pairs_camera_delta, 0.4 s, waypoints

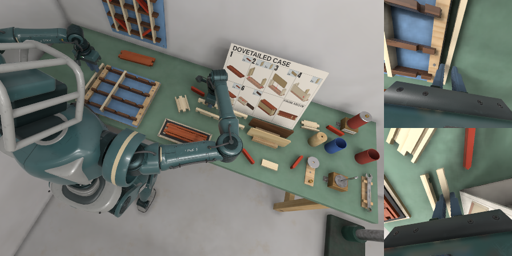R 93 -119 1008, -6 41 91, 36 -84 40, 11. L -498 -303 1043, -5 41 91, -94 -34 10, 17. Base. Camera 1783, 6 -41 -91

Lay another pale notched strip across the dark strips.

R: position x=-81 y=-36 z=-28 rotation rx=-1.5 ry=+8.2 rz=+18.3 grip=-11 | L: position x=+0 y=+0 z=+0 rotation rx=+0.0 ry=-0.1 rz=+0.0
